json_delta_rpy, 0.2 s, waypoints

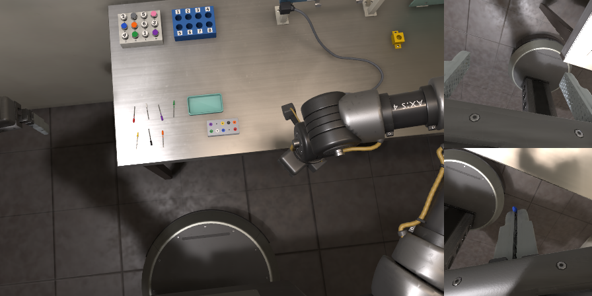R 371 -250 895, -3 -2 -100, 56 -83 0, 1. L 465 332 1022, -7 -1 -100, 8 -100 0, 110. Camera 271 -53 1744, 17 -3 -99, -11 -99 1

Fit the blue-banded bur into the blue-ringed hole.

{"right": {"position": {"x": 29.1, "y": 36.2, "z": 19.0}, "rotation": {"roll": 4.8, "pitch": -7.3, "yaw": 4.2}, "grip": 0.03}, "left": {"position": {"x": -0.4, "y": -0.5, "z": 0.3}}}
